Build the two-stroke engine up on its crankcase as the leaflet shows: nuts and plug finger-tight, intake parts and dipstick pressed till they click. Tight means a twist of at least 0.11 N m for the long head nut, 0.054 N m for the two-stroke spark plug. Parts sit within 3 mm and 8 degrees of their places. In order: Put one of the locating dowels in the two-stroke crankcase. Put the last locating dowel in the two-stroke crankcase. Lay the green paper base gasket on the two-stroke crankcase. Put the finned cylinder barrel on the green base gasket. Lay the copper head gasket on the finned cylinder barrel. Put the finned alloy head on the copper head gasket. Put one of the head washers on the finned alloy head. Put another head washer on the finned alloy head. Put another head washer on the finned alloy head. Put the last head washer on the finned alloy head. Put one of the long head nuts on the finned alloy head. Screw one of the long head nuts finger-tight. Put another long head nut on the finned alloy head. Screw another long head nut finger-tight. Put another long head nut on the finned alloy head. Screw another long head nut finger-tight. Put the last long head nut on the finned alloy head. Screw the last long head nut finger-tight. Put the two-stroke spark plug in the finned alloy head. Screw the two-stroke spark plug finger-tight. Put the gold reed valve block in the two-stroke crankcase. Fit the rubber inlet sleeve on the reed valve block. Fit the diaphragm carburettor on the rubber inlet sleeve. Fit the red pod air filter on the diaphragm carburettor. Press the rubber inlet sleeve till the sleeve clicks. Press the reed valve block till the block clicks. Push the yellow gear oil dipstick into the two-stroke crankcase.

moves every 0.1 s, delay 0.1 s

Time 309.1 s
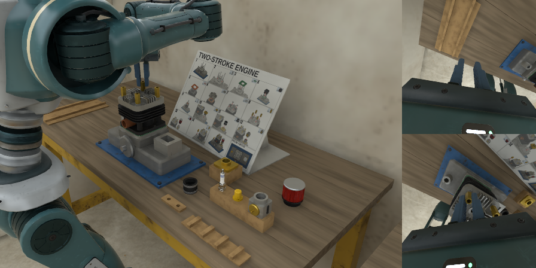C528 R453607526501600500597499477013e499547467 L376599581500600500583500445022e312550543

R500500500500554501500
R500500500500553500500
R500500500500548500500
R500500501500537500500
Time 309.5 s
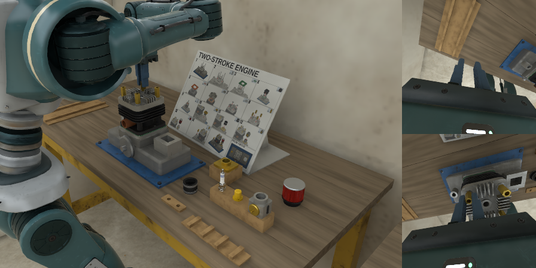C528 R453607526500600500556500417015e499546467 L376599581500600500583500445022e312550543

R500500501500524500500
R500500500500511500500
hold
hold
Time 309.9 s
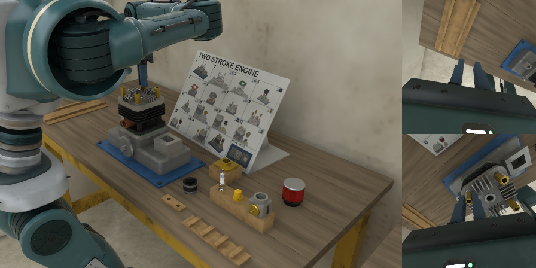C528 R453607526500600500537500407015e499546467 L376599581500600500583500445022e312550543

R500500500500501500515
R500500500500501500506
hold
hold
